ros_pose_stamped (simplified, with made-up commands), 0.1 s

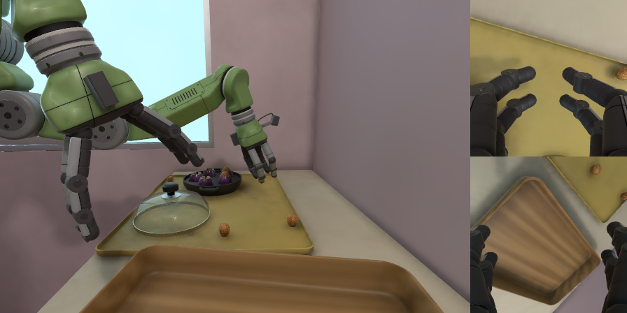R 425 -124 177, 35 13 -93, 80 47 37, 126, tips 18 -74 147, 18 74 147, -18 74 147, -18 -74 147. L 688 179 95, 35 1 -94, 3 -100 0, 29, tips 18 23 147, 18 -22 147, -18 -22 147, -18 22 147. Base. Camera 476 -438 272, 21 96 -20, 98 -21 -2
right_pose: {position: {x: 0.4250, y: -0.1236, z: 0.1769}, orientation: {x: 0.491, y: 0.850, z: 0.146, w: 0.122}}
right_gripper: {position: 0.1261}
right_thumb: {thumb_x: 0.0184, thumb_y: -0.0738, thumb_z: 0.1467}
right_index: {index_x: 0.0184, index_y: 0.0737, index_z: 0.1467}
right_middle: {middle_x: -0.0184, middle_y: 0.0737, middle_z: 0.1467}
right_ring: {ring_x: -0.0184, ring_y: -0.0736, ring_z: 0.1467}
left_pose: {position: {x: 0.6882, y: 0.1788, z: 0.0948}, orientation: {x: -0.984, y: -0.015, z: -0.176, w: 0.004}}
left_gripper: {position: 0.0290}
left_thumb: {thumb_x: 0.0184, thumb_y: 0.0226, thumb_z: 0.1467}
left_index: {index_x: 0.0184, index_y: -0.0224, index_z: 0.1466}
left_middle: {middle_x: -0.0184, middle_y: -0.0225, middle_z: 0.1465}
left_ring: {ring_x: -0.0184, ring_y: 0.0219, ring_z: 0.1467}
base: {forward: 0.0000, left: 0.0000, turn_left: 0.000}

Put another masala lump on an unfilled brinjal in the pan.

right_pose: {position: {x: 0.4252, y: -0.1235, z: 0.1766}, orientation: {x: 0.491, y: 0.850, z: 0.146, w: 0.122}}
left_pose: {position: {x: 0.7001, y: 0.1266, z: 0.0859}, orientation: {x: -0.984, y: 0.002, z: -0.176, w: 0.001}}
left_gripper: {position: 0.0289}
left_thumb: {thumb_x: 0.0184, thumb_y: 0.0229, thumb_z: 0.1464}
left_index: {index_x: 0.0184, index_y: -0.0223, index_z: 0.1466}
left_middle: {middle_x: -0.0184, middle_y: -0.0222, middle_z: 0.1461}
left_ring: {ring_x: -0.0184, ring_y: 0.0217, ring_z: 0.1460}
